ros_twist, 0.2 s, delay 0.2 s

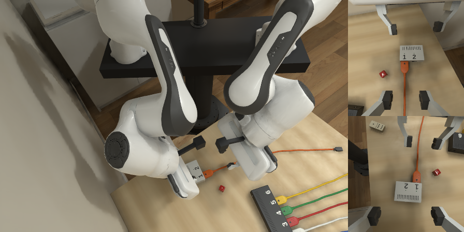R 694 -55 87, -21 43 -88, 88 48 3, 80. L 663 72 77, 28 -60 -75, -92 -40 -2, 42. Camera 926 -18 722, -54 -10 -84, -4 99 -9

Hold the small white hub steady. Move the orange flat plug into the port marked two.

right_twist: {linear: {x: 0.000, y: 0.007, z: -0.013}, angular: {x: 0.03, y: 0.03, z: -0.05}}
right_gripper: {position: 0.080}
left_twist: {linear: {x: 0.005, y: -0.002, z: -0.008}, angular: {x: -0.04, y: 0.02, z: 0.00}}
left_gripper: {position: 0.042}
